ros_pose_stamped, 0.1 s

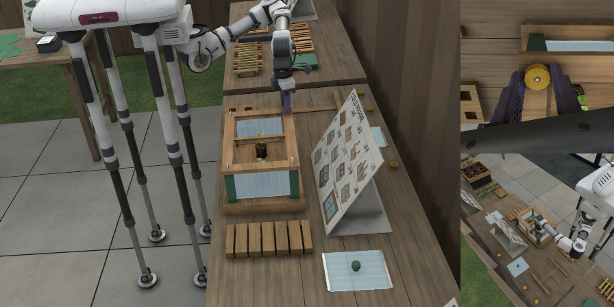R 569 -230 190, 1 -1 -100, 24 -97 1, 30. Base. Camera 519 -1766 1058, -9 82 -56, 99 3 -11
pose: {position: {x: 0.5687, y: -0.2298, z: 0.1901}, orientation: {x: 0.993, y: 0.121, z: 0.004, w: 0.005}}
gripper: {position: 0.0300}
base: {forward: 0.0000, left: 0.0000, turn_left: 0.000}

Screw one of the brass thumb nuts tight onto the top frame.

pose: {position: {x: 0.5688, y: -0.2298, z: 0.1898}, orientation: {x: 0.993, y: -0.117, z: 0.005, w: 0.002}}
gripper: {position: 0.0000}
base: {forward: -0.0001, left: 0.0001, turn_left: 0.000}
